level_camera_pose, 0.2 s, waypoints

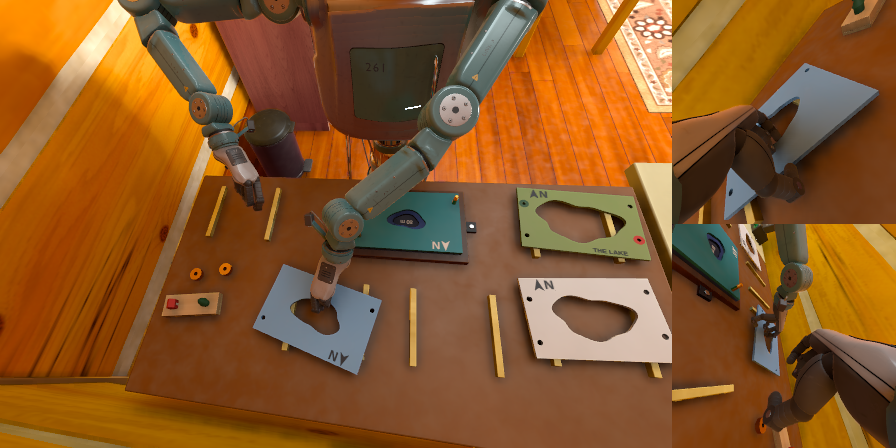R -277 584 362, -15 89 -44, 64 -25 -73, 32, tips 16 14 109, 16 80 109, 6 44 74. L -105 711 180, 0 100 0, 38 0 92, 25, tips 16 -19 107, 16 -75 107, 6 -44 74. Base. Camera 722, -11 89 45, 99 12 0
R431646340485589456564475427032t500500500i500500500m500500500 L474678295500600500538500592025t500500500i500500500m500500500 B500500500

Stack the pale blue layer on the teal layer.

R431646340485589456564475427033 L474678295500600499539501592010t501485496i502514495m500500499 B499500500
